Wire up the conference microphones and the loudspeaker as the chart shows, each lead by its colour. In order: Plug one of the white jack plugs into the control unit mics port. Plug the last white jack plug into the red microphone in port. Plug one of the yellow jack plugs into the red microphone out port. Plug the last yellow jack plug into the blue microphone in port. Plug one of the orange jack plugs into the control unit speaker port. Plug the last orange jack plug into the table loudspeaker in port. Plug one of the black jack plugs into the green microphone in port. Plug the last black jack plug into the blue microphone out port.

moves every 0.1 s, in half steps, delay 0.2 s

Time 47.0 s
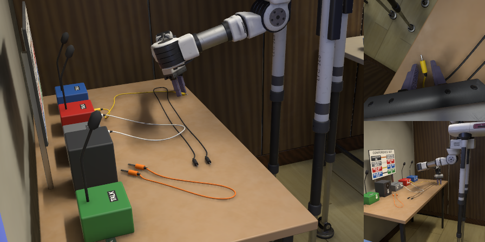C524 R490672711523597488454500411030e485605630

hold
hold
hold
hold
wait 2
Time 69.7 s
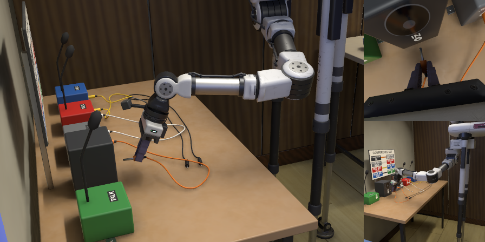C524 R460659549459591491478500597014e574610565

R484506495
R494502498
hold
hold
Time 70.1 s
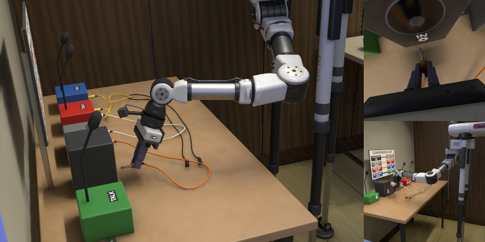C524 R458663548460591487469499595014e571613565

R498500502
R494500502e496492498
R492500504
R490500504
R490502504
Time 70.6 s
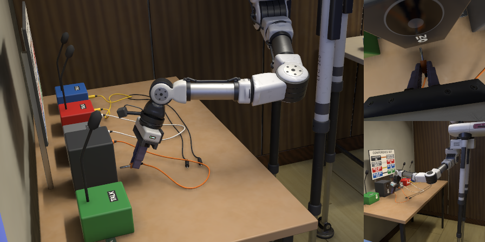C524 R457663548459591487469500595014e570612565

R490502504498498500500
R490500504
R490500504500500500500
R490500500
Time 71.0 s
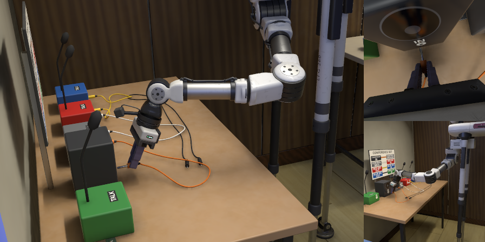C524 R455663549460590486468500595014e568612565

R490500498
R488500497
R488500497
R490500496
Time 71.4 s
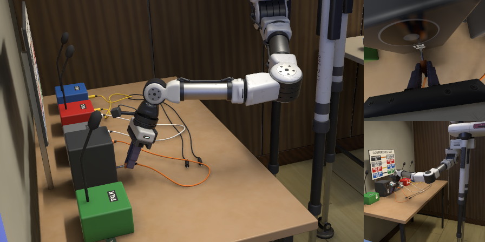C524 R452663549460590487469500595014e566612565

R490500496
R490500498
R490500496
R486500495
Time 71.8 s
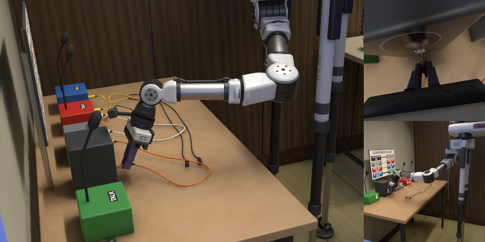C524 R450663548460591487469500595014e564612565

R486500495
R488500495
R486500495
R482500493
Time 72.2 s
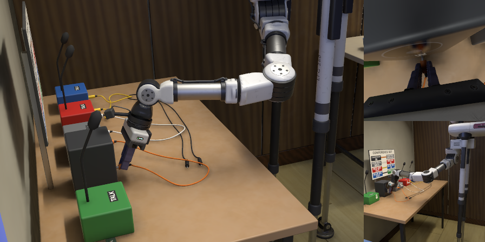C524 R449663548460591487469500595014e562611565

R480500493
R482500493
R484500493
R486500493
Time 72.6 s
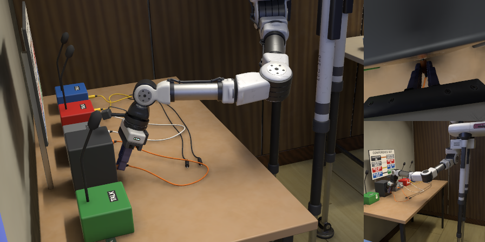C524 R446663547461591487469500595014e559611565

R488500495
R490500496
R494500498
R498500498
R502500500
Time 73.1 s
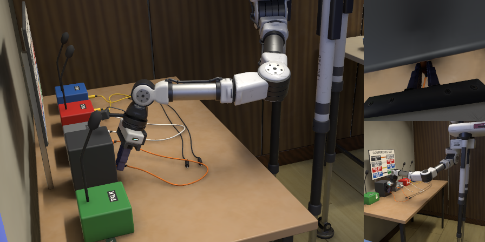C524 R446663547461591488469500595014e558611566

Re508498498
R502500500
hold
hold
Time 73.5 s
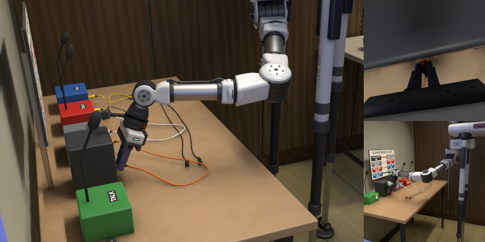C524 R446663547459590487469500595014e559611565

hold
R502500500500500500517
hold
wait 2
R500498500
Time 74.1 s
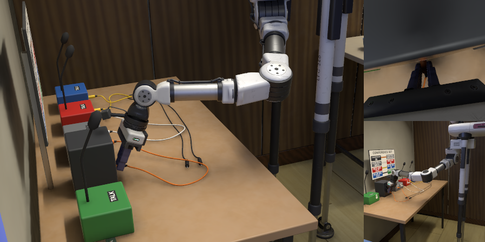C524 R446663547459590487469500595020e559611565

hold
R500498500500500500494
R506486502
R518470503500498500500
R546452502500490498500
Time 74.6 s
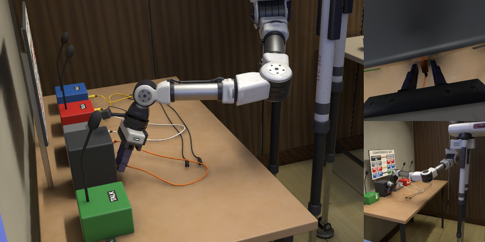C524 R446663547459590487469500595031e559611565

R576446503502480496500e561474489
R600458501502466492500e574476491
R614476499504456490500e578492500
R618490499506450490500e578504508
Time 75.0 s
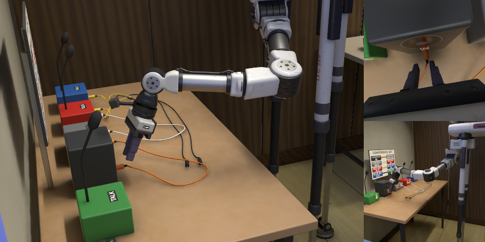C524 R455654548461591484462500592025e568608564

R618500499508448490500e576506511
R618508501508446490500e575508515
R616516501508448492500e573514521
R606534503508454494500e569526529
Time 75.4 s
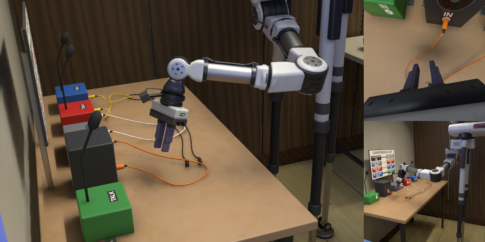C524 R480651548474594476432500573025e585607565

R590552502508460494500e559532531
R566562503506472496500
R546562502504482496500
R524556501
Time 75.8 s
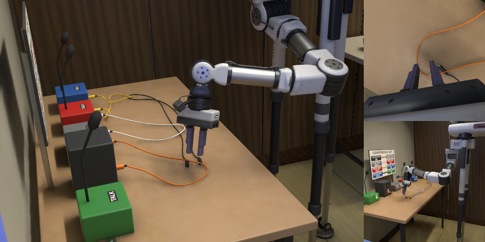C524 R503658548486596475411499546025e600612571

R510546500
R502532500
R500520500500500500476
hold
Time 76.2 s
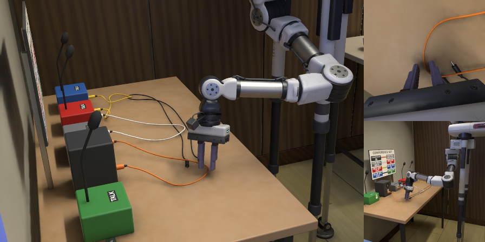C524 R509670548490597476408500538025e604618575

hold
hold
hold
hold
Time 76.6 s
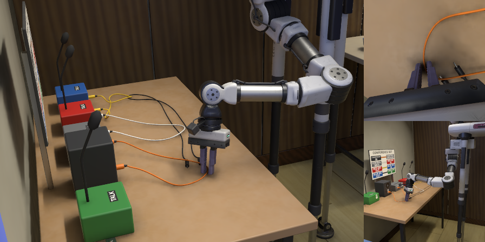C524 R509672548490597476408500538006e604620576

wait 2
R500494500
R500482500500498500500
R490470492500494500500
R475464473500490500500
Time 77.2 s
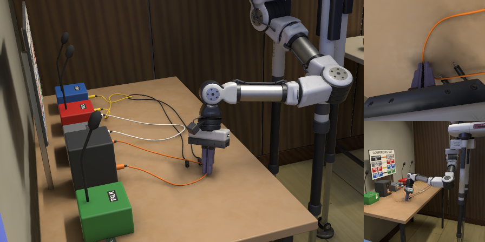C524 R509672548490597476408500538003e604619576

R460470456500486500500
R448484446500482500500
R443496441498480500500
R441500439498480500500
